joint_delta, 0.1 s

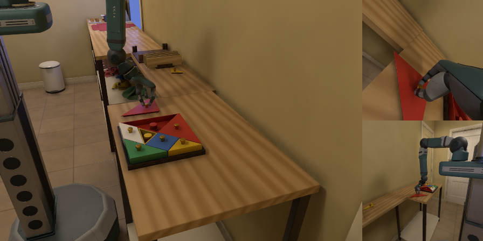R joints 20 72 114 -41 -12, 476 -140 29, -7 -11 -99, 98 -18 -5, 3, tips 15 33 124, 16 60 125, 7 43 69. Torso joints 908. Base. Camera 255 -1203 532, 30 82 -48, 94 -34 -1

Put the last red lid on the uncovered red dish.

R500500500500500497t501515495i502486495m500500497 B500500500
